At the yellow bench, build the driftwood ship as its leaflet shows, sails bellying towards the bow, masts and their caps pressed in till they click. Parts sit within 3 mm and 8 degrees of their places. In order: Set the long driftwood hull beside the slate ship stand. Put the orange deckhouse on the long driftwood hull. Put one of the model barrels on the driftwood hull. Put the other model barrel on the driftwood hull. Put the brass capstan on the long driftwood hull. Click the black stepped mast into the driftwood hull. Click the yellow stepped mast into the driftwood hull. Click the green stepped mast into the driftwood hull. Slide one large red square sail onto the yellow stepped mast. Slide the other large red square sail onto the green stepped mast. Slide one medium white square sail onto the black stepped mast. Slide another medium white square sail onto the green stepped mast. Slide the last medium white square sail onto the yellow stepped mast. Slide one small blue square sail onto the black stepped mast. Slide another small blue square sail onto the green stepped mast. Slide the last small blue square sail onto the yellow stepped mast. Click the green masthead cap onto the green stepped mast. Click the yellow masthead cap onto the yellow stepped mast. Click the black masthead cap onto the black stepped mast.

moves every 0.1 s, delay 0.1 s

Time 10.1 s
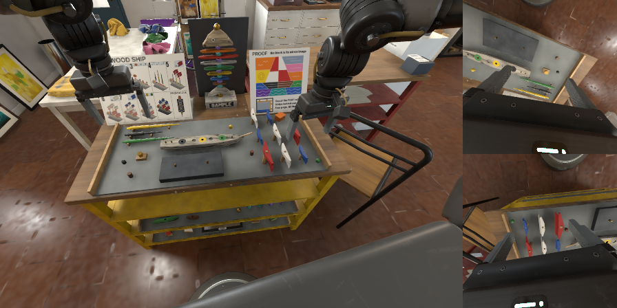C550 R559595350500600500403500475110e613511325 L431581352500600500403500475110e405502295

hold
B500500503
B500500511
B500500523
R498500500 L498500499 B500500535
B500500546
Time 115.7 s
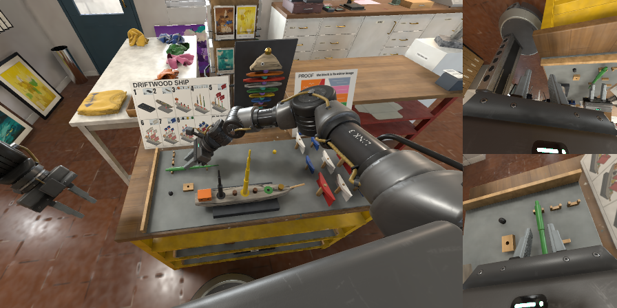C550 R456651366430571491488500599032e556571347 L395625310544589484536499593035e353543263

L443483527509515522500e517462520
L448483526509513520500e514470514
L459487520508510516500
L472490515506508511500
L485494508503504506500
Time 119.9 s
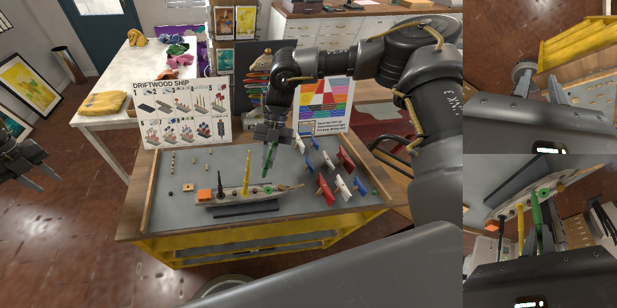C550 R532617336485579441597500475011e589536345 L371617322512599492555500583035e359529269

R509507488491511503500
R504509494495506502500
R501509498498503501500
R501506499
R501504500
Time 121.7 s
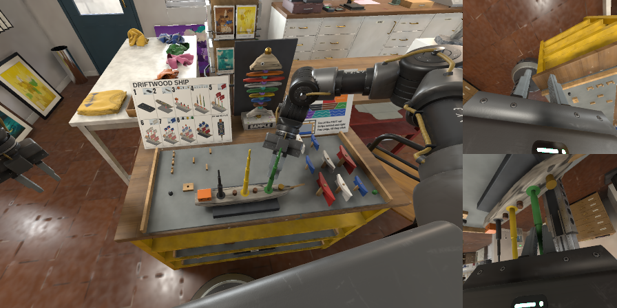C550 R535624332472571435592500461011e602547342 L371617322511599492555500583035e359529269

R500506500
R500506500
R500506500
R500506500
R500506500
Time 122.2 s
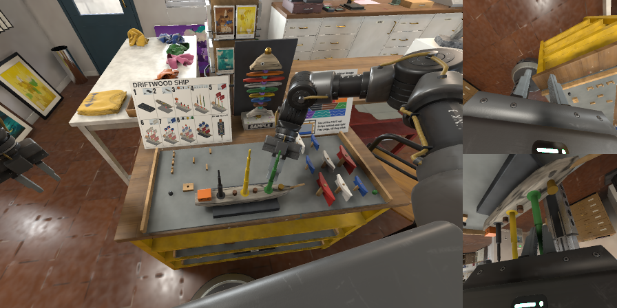C550 R535627332473571435592500461011e601549342 L371617322512599492555500583035e359529269

R500508500
R500510499
R499512500
R500501501500500500500
hold
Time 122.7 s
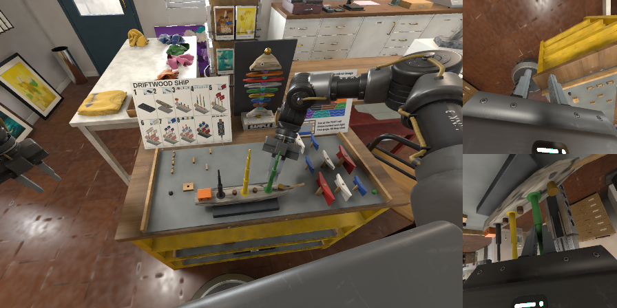C549 R535628332472570435592500461011e601550343 L371617322511599492555500583035e359529270

hold
hold
hold
hold
R499499500
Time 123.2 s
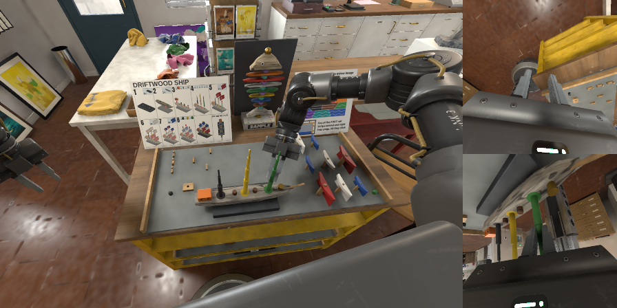C549 R535627332472571435592500461011e601549342 L371617322511599492555500583035e359529269

R499498500
hold
hold
hold
R500499500500500500524
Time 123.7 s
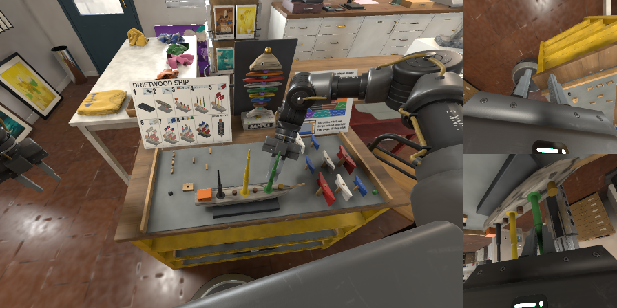C550 R535627332473571435592500461011e601549342 L371617322511599492555501583035e359529269

hold
hold
hold
hold
hold
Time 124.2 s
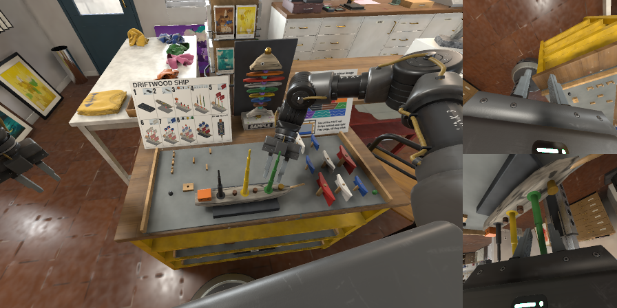C550 R535627332473571435592500461035e601549342 L371617322512599492555500583035e359529269

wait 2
R502494505
R505487511
R507478517
R510472520
R520467522e497465497
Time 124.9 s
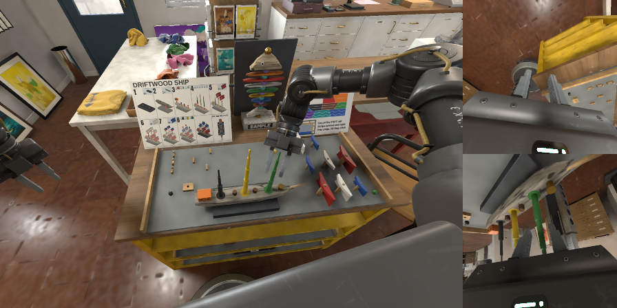C550 R537621337472571435592500461035e600543342 L371617322511599492555501583035e359529269

R530466521e500461494
R535464509e511459487
R531465494e519466483
R519471477e529479480
R506480468e530493482
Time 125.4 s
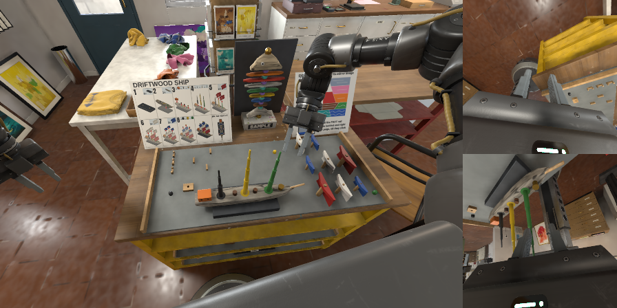C550 R550605342472571435592500461035e604528337 L371617322512599492555501583035e359529269

R500493472
R499501483500500500500
R499505493
hold
hold
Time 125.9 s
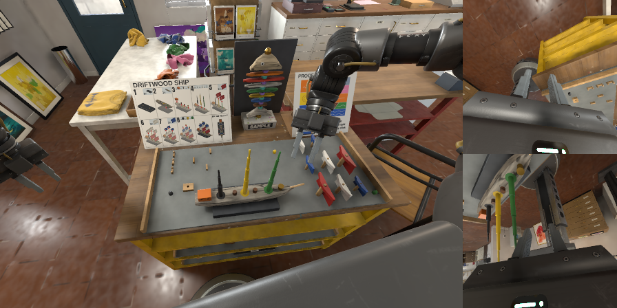C550 R552601331472571435592500461035e614528332 L371617322512599492555500583035e359529269

hold
B499500500
B493500500
B481500500
B467500500
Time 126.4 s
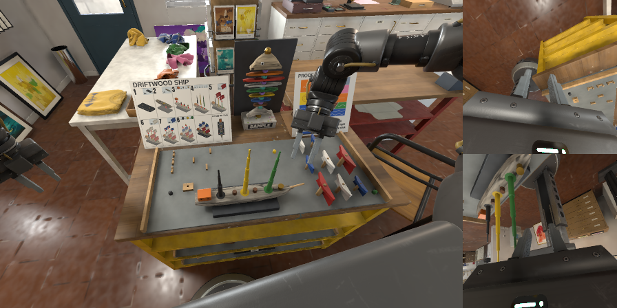C550 R552602331472571435592500461035e614528329 L371617321512599491555501583035e360529266

B456500500
B447500501
B441500501
B438500500
B439500500
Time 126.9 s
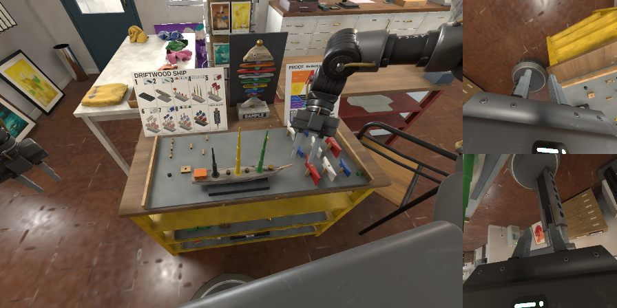C549 R552601331472571435592500461035e613528332 L371617322511599492555501583035e359529269

R500500500 B443500500
B449500500
B459500500
B471500500
B485500500
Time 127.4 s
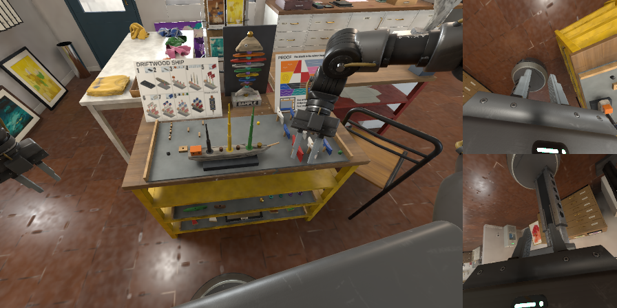C549 R551601331472571436592501461035e613528333 L371616322511599492555500583035e359529270

hold
hold
hold
hold
hold
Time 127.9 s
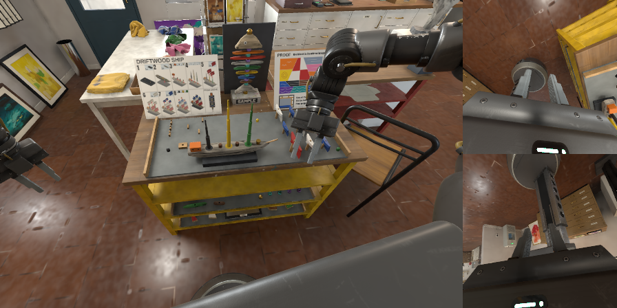C550 R552602331472571435592500461035e614528331 L371617322512599492555501583035e360529268

hold
hold
R500501502501500500507
R503501508506498498500
R507502516512496495500
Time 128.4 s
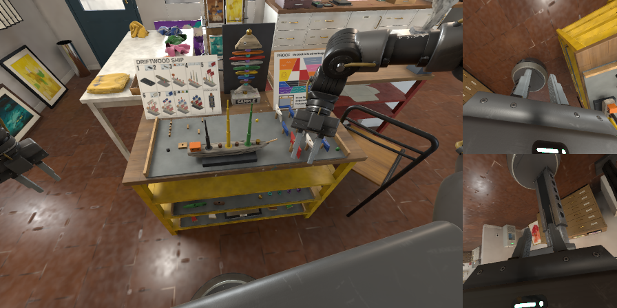C550 R552602331472572436592501461041e614527332 L371617322512599492555501583035e359529269

R513511530522492492500
R517522543531489489500
R520532554539488488500
R521535560543487489500
R522536562545486492500
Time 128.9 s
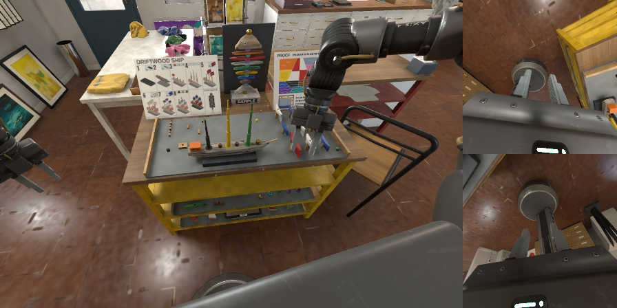C550 R558610348491594467597500474042e610522332 L371617322512599492555500583035e360529269

R521534562546485494500e518525497
R519532562547486496500e529543494
R517531561546486498500
R515528554541488500500
R513524544535490502500
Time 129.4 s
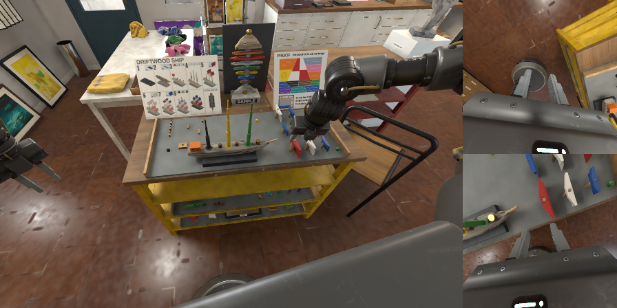C550 R568628381499588547600500502042e623541329 L371617322512599492555500583035e359529269

R510518531527493502500
R509512521519495501500e524535480
R505509512512497501500
R503508507507498501500
R501505504504499501500
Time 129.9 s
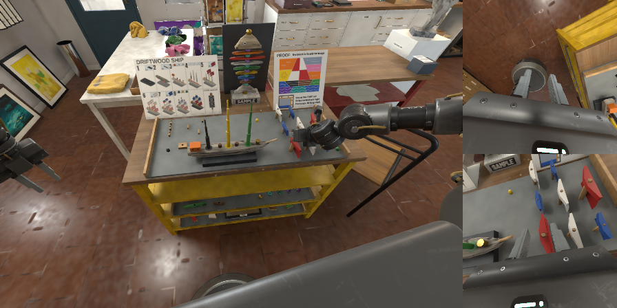C550 R572636394492567574599499512042e632556321 L371617322511599492555500583035e359529269

R501504502
hold
R500500500501500501500
hold
hold
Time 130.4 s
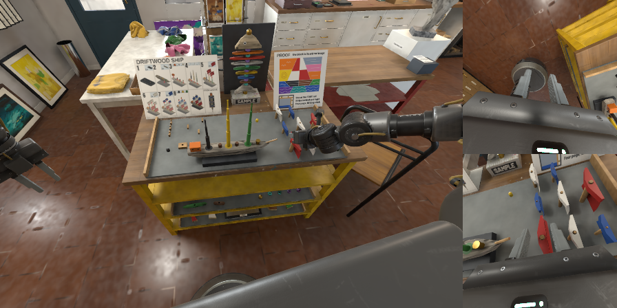C550 R573637395491565576599500512042e632557321 L371617322512599492555500583035e359529269

hold
R499509498
R499517497
R500520498
R500516500
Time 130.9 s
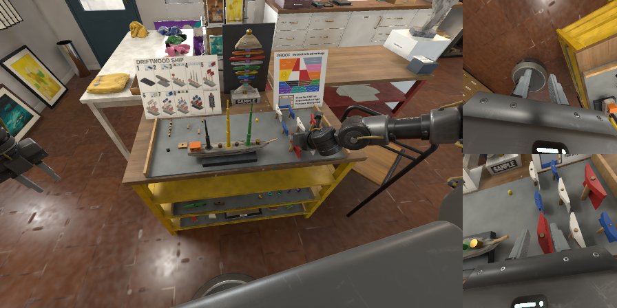C550 R573641394490564576599500512042e631560321 L371617322512599492555500583035e359529269

R500510499
R500504499
hold
hold
R500500500500500499460
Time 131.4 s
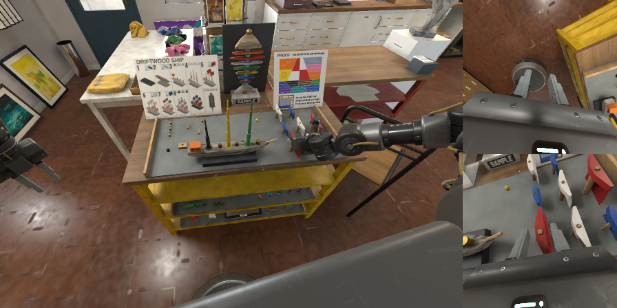C550 R573645394490564576599500512042e631561322 L371617322512599492555500583035e359529269

R500500500500500499460
R500500500500500500462
hold
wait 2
R500498500
R500494500
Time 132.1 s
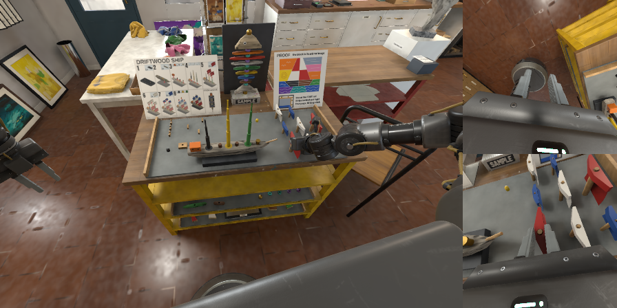C550 R573645394491564576599500512020e631561322 L371617322511599492555500583035e359529269

R499489500
R499486500
R499479500
R499469500
R500457500e507477494
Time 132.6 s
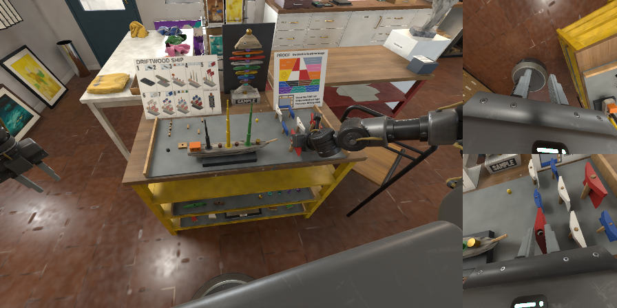C550 R572639394491564576599499512020e632559321 L371617322511599492555501583035e359529269

R499445500e507472495
R497437499e503467495
R494435498
R487435497
R476440495
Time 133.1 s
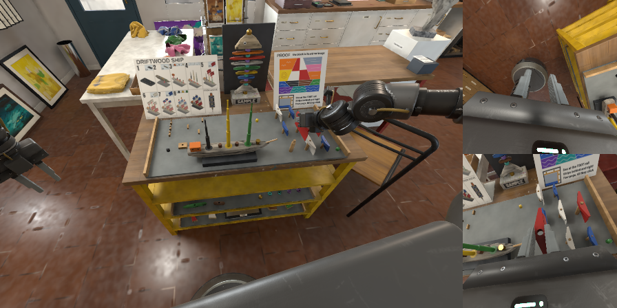C550 R571609393490564576599500513020e634542319 L371617322511599492555501583035e359529269

R464447493500500498500e465456524
R454455491e451452529
R446462489e442451529
R442469488500501498500e432447525
R440472488e424440516
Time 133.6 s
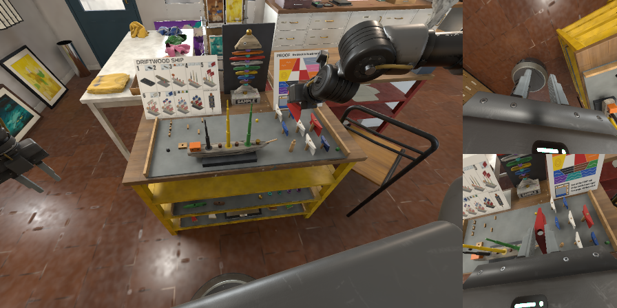C550 R553587390490564576599499513020e617525328 L371617322511599492555501583035e359529269

R440474487500500498500e423444507
R440475486e424449498
R441478486500500498500e426458493
R444487488e432473494
R450503489e440492500
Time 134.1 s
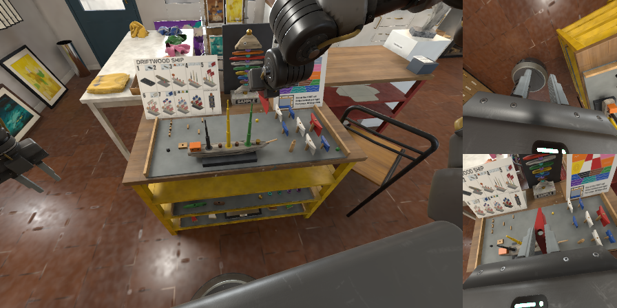C549 R520574383493564576599496513020e573496331 L371617322511599492555500583035e359529269

R462515492e453504505
R479522496e469510507
R492520499e483511506
R498516499e492510506
R499510499
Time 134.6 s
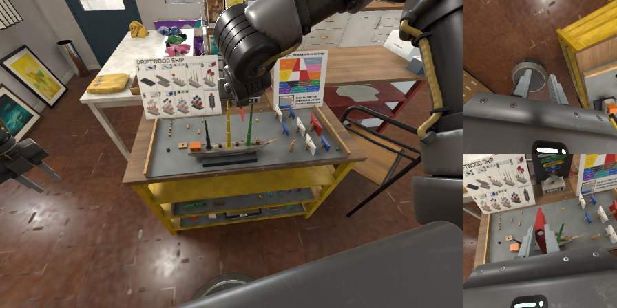C550 R507581380493564576599495513020e559499333 L371617322512599492555500583035e360529269

R500507499
R500504500500500499500
R500502500
hold
hold
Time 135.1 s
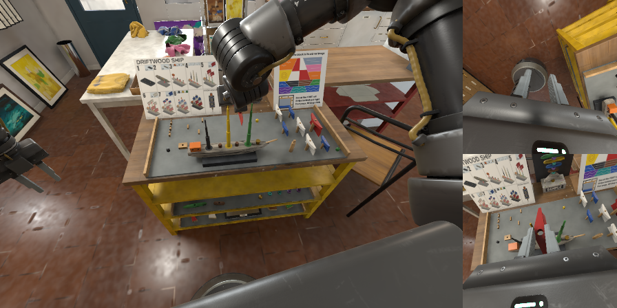C550 R506584380493564576599495513020e557501334 L371617322512599492555500583035e359529269

hold
hold
R495500507
R489500514501500500500
R485501518502500500500
R484503517503500499500
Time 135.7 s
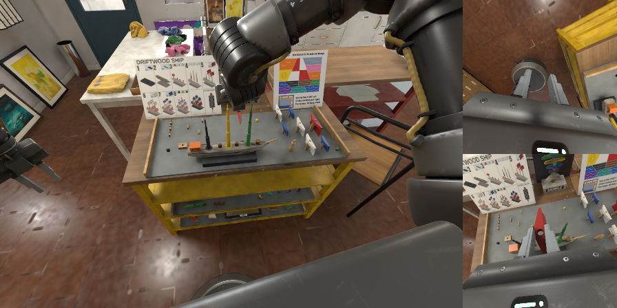C550 R504584384494564577599495513020e555504336 L371617322511599492555500583035e359529269

R489505511
R496509504
R500517500
R501525500
R501533500
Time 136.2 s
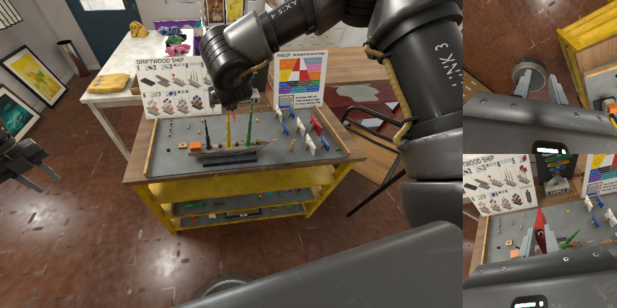C549 R500588388494562578599493512020e552507337 L371617322512599492555500583035e359529269

R500535500e491522509
R499533500e490520507
R500529500
R500524499
R501521499
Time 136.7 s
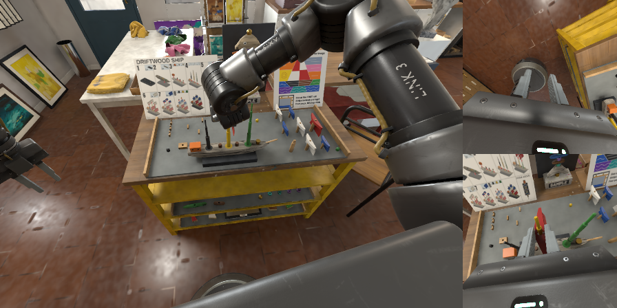C550 R500604388494562578599493512020e547518341 L371617322512599492555500583035e359529269

R500523499
R500526500
R500526500
R500523499
R500517499
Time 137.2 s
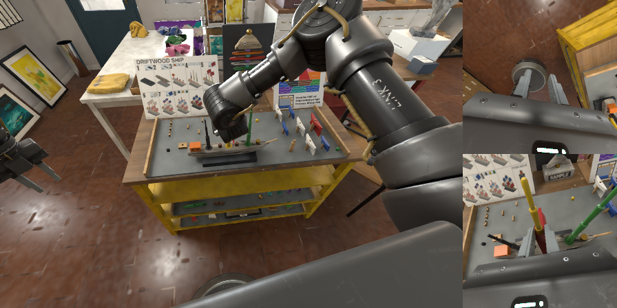C550 R500618387494562578599493512020e544530344 L371617322512599492555500583035e359529269

R500510500
R500505500e505508503
Re505504502
hold
hold
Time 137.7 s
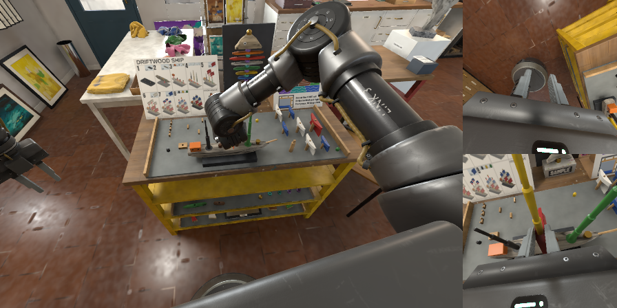C550 R500622388494562578599493512020e544533346 L371617322512599492555500583035e359529269

R500500499500500500523
hold
hold
hold
hold
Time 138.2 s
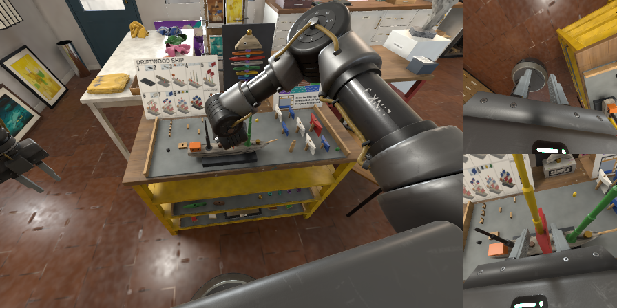C550 R500622387494562578599493513043e544533346 L371617322512599492555500583035e359529269

hold
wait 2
R501493492
R503486484
R508477478
R516474479500500500500e502470492
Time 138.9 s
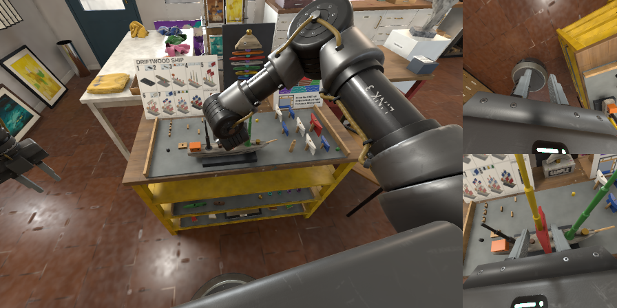C550 R501618383494562578599494513043e544531345 L371617322512599492555501583035e359529269

R536484486e520476497
R556499494499500501500e542488503
R568509498e560501507
R569511500
R569513500499500501500e589519501
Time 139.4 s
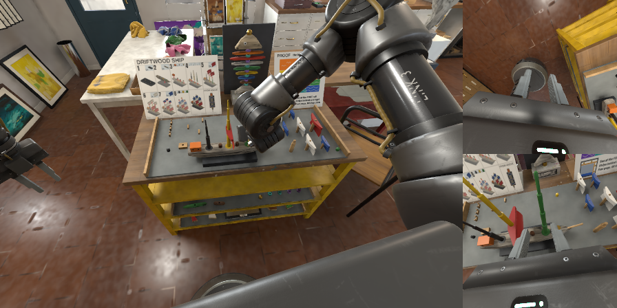C550 R527615378493563578599495513043e566524345 L371617322512599492555501583035e359529269

R566512501e605526491
R565512506499500501500e619534475
R563512511
R562512520500500502500e614552442
R559511526e590551437
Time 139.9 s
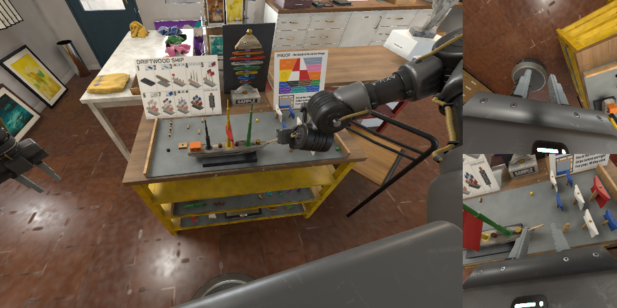C550 R556621381493564577599496512043e610536336 L371617322512599492555500583035e359529269

R558510534
R553510540500499501500
R548511546
R543511551500499502500
R541511553
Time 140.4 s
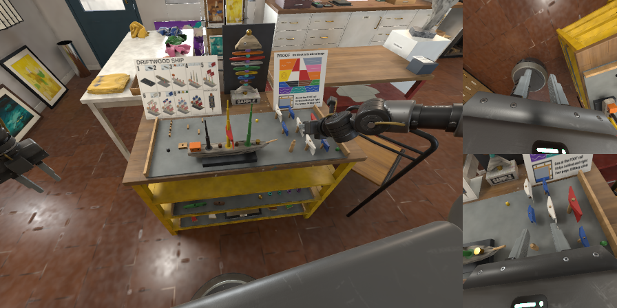C549 R586628402492564576599498512043e638553315 L371617322512599492555500583035e359529269

R539511553e488505513
R535511549500500501500e484503518
R529511543
R522510534500500501500
R515509524
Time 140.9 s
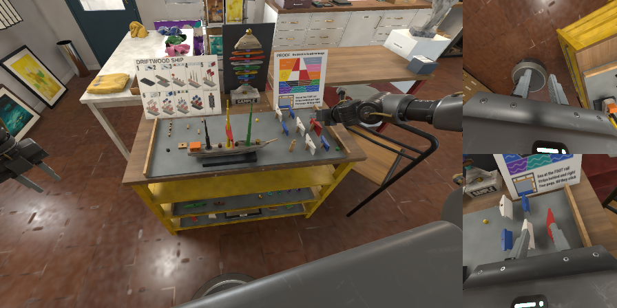C550 R602633423491564576599499512043e633555321 L371617322511599492555500583035e359529269

R508508515
R504507509
R502505504
R500504502
hold
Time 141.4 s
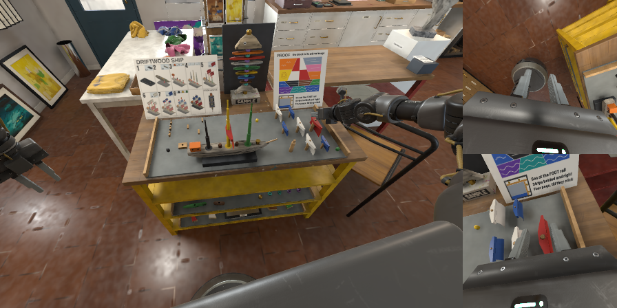C550 R606637429490564576599500513043e628558325 L371617322511599492555500583035e359529269

hold
hold
R501508499
R501516499
R501520499
R500517500
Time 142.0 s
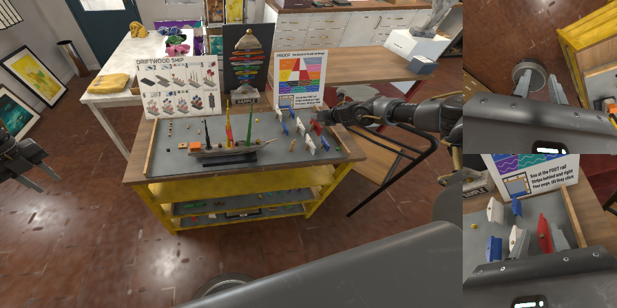C550 R606641429490564576599500513043e627561326 L371617322511599492555500583035e359529269

R500511499
hold
hold
hold
hold
